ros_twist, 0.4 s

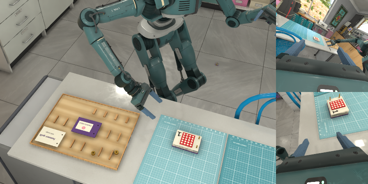R 378 -452 57, 66 39 -64, 51 -86 0, 94. L 464 168 287, 23 -97 -7, -92 -24 32, 110. Base. Camera 1007 -1080 1136, -52 43 -74, 63 77 0

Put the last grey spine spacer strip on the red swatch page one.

right_twist: {linear: {x: -0.207, y: -0.014, z: -0.038}, angular: {x: -0.02, y: 0.01, z: -0.01}}
right_gripper: {position: 0.094}
left_twist: {linear: {x: 0.000, y: 0.000, z: 0.000}, angular: {x: 0.00, y: 0.00, z: 0.00}}
left_gripper: {position: 0.110}
cmd_vel: {linear: {x: 0.000, y: 0.000}, angular: {z: 0.000}}
